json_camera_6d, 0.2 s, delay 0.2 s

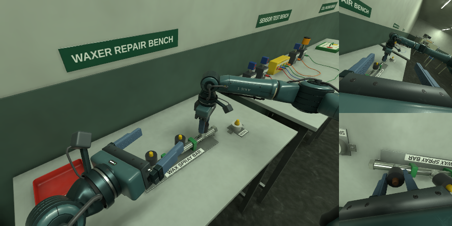R 143 58 716, 1 80 60, -50 52 -69, 41. L -30 61 374, 59 -43 68, 79 18 -58, 110. Base. Camera 1419, -1 -80 -60
{"right": {"position": [0.143, 0.058, 0.716], "rotation": [0.863, 0.294, -0.411, -0.505, 0.520, -0.689], "gripper": 0.041}, "left": {"position": [-0.030, 0.061, 0.374], "rotation": [-0.124, -0.887, -0.444, 0.794, 0.179, -0.580], "gripper": 0.110}, "base": [0.000, 0.000, 0.000]}

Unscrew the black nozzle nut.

{"right": {"position": [0.143, 0.057, 0.715], "rotation": [0.800, 0.350, -0.486, -0.599, 0.474, -0.645], "gripper": 0.056}, "left": {"position": [-0.030, 0.061, 0.374], "rotation": [-0.124, -0.887, -0.444, 0.794, 0.179, -0.581], "gripper": 0.110}, "base": [0.000, 0.000, 0.000]}
